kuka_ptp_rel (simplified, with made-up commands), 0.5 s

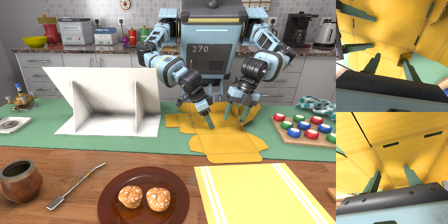R joints 99 18 -87 65 98 -64 -56, 587 -34 18, -5 44 -90, -99 -12 0, 64. L joints 96 13 -69 62 72 -83 51, 621 59 57, 4 -22 -98, -11 97 -22, 62. Torso joints 400. Base. Camera 1360 -161 442, -89 -6 -44, -7 100 0

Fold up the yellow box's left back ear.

R: PTP_REL {A1 -0.01, A2 0.05, A3 0.00, A4 0.06, A5 -0.01, A6 0.02, A7 0.01}
R: GRIP(64.3)
L: PTP_REL {A1 0.11, A2 3.08, A3 -2.77, A4 2.16, A5 -3.21, A6 -4.66, A7 0.27}
